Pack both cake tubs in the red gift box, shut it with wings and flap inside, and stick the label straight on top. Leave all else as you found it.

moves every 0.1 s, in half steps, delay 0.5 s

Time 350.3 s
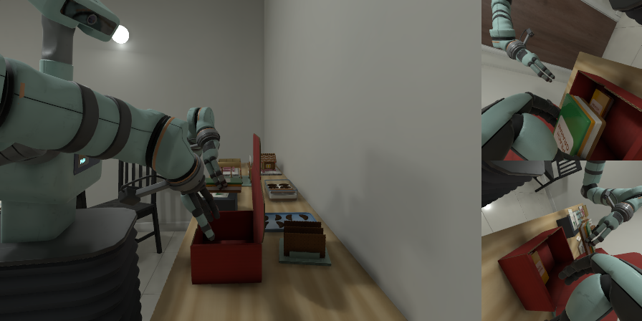C509 R485548378540591508496493600066t512500605i518579606m504579605e431489294 L488546434542590494500506600052t513493605i518429606m503428605e446540519

L498498502
hold
hold
hold
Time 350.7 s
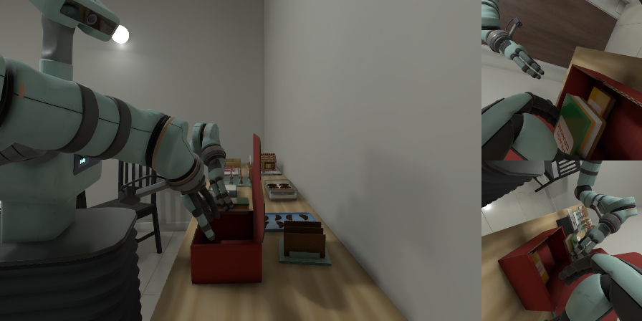C509 R485548378540591508496493600066t512500605i518579606m504579605e431489294 L491555429542590493501507600052t513493605i518429606m503428605e444546514

hold
L498498504
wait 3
L496518500502502500500
L496542500
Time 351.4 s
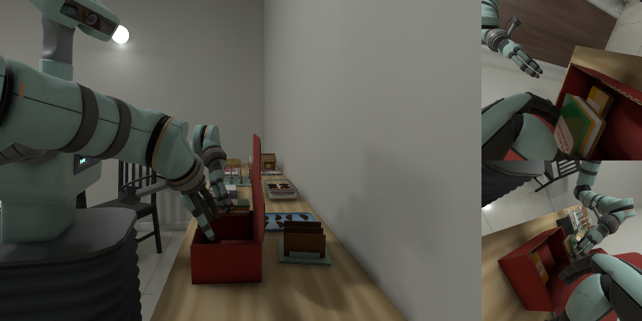C509 R485548378540591508496493600066t512500605i518579606m504579605e431489294 L491555430543590493501507600052t513493605i518429606m503428605e444547514

L498560500
L498570502500500500500e463542490
L496568502e463540488
L496560502
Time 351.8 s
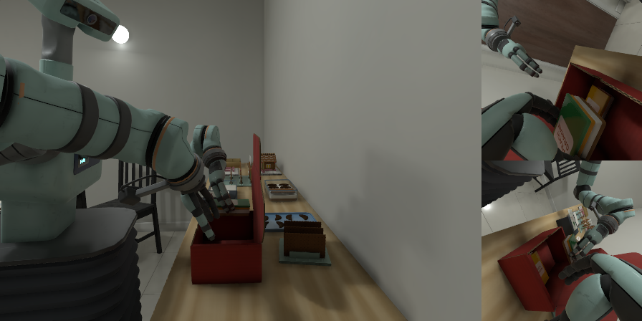C509 R485548378540591508496493600066t512500605i518579606m504579605e431489294 L491557430542590494501506600052t513493605i518429606m503428605e443547514

L496546502
L496530502
L498514500
hold
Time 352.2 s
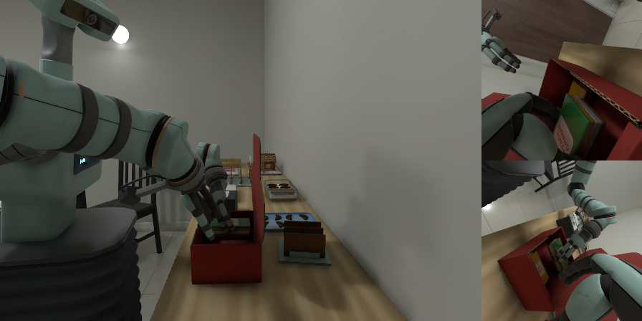C509 R485548378540591508496493600066t512500605i518579606m504579605e431489294 L491572430542591494501506600052t513493605i518429606m503428605e436556512

hold
hold
Lt500494500i499503500m501502500
Lt499500500i500501500m500501500
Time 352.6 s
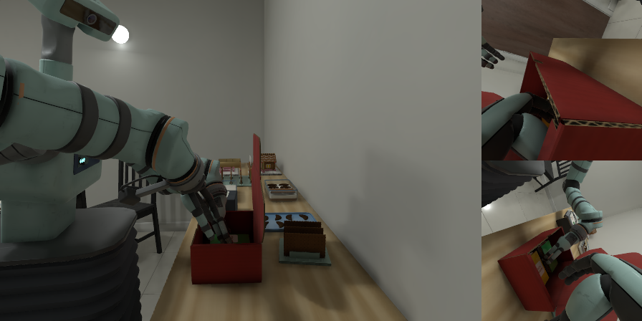C509 R485548378540591508496493600066t512500605i518579606m504579605e431489294 L491580430542590494501506600052t513493605i518429606m503428605e432559511

Lt500501500i500499500m500499500
Lt500501500i500498500m500498500
Lt500502500i500497500m500497500
Lt500502500i500497500m500497500
Lt500508500i500492500m500492500
Lt500507500
hold
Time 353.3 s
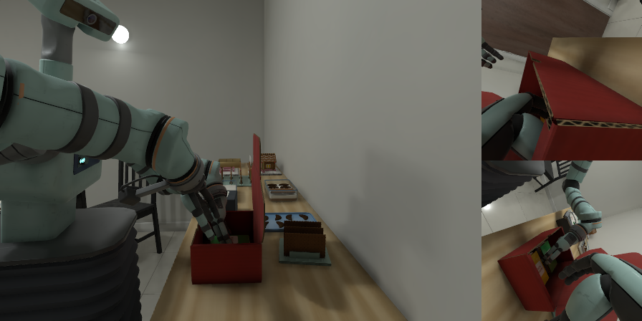C509 R485548378540591508496493600066t512500605i518579606m504579605e431489294 L491580430542590494501506600056t513495605i518428606m503427605e432559511

hold
hold
hold
L498478502i500499500
L498456502
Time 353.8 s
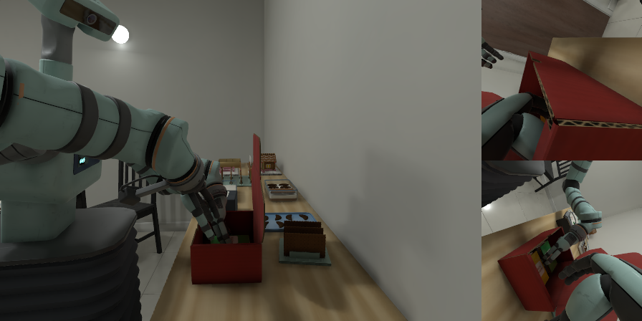C509 R485548378540591508496493600066t512500605i518579606m504579605e431489294 L491580430542590494501506600071t513503605i518420606m503419605e432559511

L498434502
L498416500e538464506
L498412500e540460504
L498416500e538456504
L498436502e530464504
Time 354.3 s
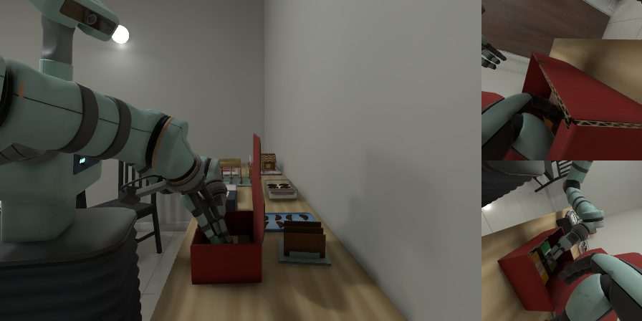C509 R485548378540591508496493600066t512500605i518579606m504579605e431489294 L491576430542590494502506600073t513503605i518418606m503418605e434557512

L496458502e520476503
L498478502
hold
hold
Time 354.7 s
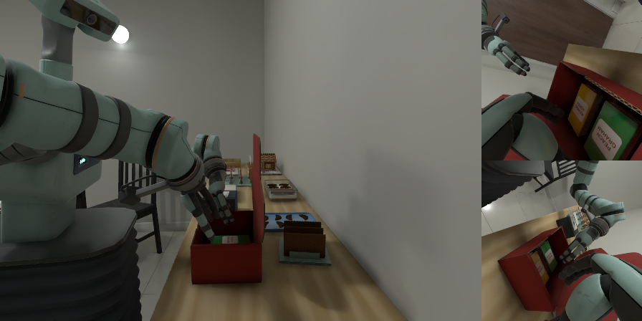C509 R485548378540591508496493600066t512500605i518579606m504579605e431489294 L491558430542590494501506600073t513503605i518418606m503418605e443548513

hold
B496501497
B484503488
B469507477
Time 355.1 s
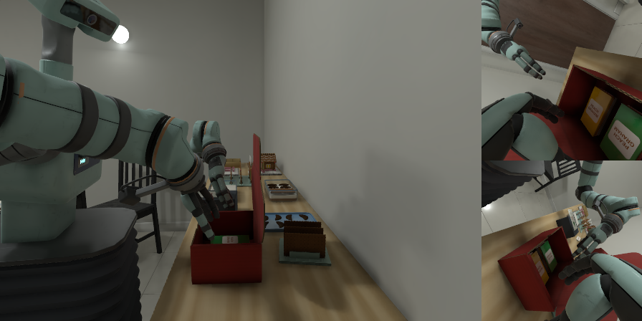C509 R485548378540591508496493600066t512500605i518579606m504579605e431489294 L491553430542590494501506600073t513503605i518418606m503418605e445545513

B457511468
B452512463
B453511464
B461509471
B475506482
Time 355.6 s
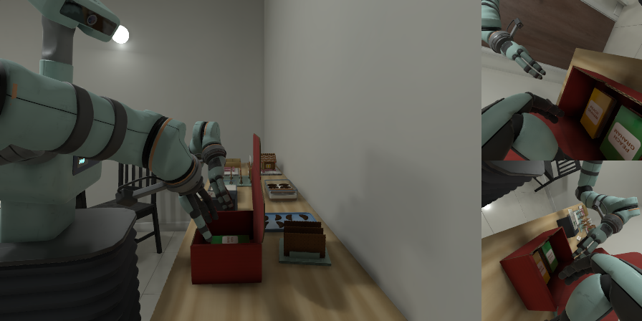C509 R481549376539592507499493600066t512500605i518579606m504579605e419488293 L489554427541591493504506600073t513503605i518418606m503418605e442545512

hold
hold
hold
hold
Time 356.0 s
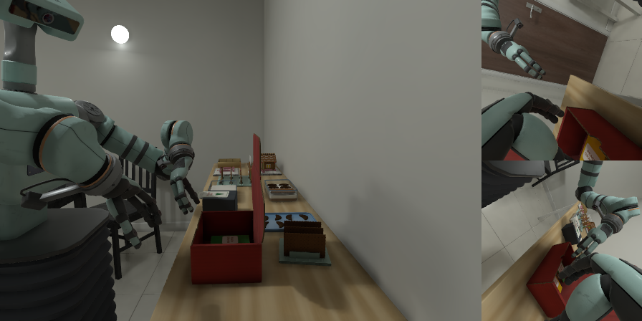C509 R452547368542591502509493599066t512500605i518579606m504579605e386489292 L464552418542590489515506599073t513503605i518418606m503418605e430545507

hold
hold
hold
hold
